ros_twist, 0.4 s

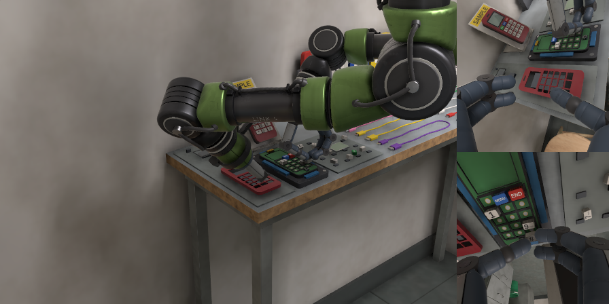R 365 63 31, -23 5 -97, -21 -98 0, 3, tips 0 -11 129, 12 11 131, -12 8 130. L 396 221 84, 55 -66 -52, -80 -24 -55, 40, tips 0 29 130, 12 -28 131, -12 -28 131. Base. Camera -349 811 534, 72 -54 -42, -61 -79 -3

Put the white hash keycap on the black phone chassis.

right_twist: {linear: {x: 0.001, y: -0.001, z: -0.009}, angular: {x: 0.00, y: 0.00, z: 0.00}}
right_gripper: {position: 0.004}
right_thumb: {thumb_x: 0.000, thumb_y: -0.005, thumb_z: 0.001}
right_index: {index_x: 0.000, index_y: 0.008, index_z: 0.002}
right_middle: {middle_x: 0.000, middle_y: 0.000, middle_z: 0.000}
left_twist: {linear: {x: 0.000, y: 0.000, z: 0.000}, angular: {x: 0.00, y: 0.00, z: 0.00}}
left_gripper: {position: 0.040}
left_thumb: {thumb_x: 0.000, thumb_y: 0.000, thumb_z: 0.000}
left_index: {index_x: 0.000, index_y: 0.000, index_z: 0.000}
left_middle: {middle_x: 0.000, middle_y: 0.000, middle_z: 0.000}
cmd_vel: {linear: {x: 0.000, y: 0.000}, angular: {z: 0.000}}
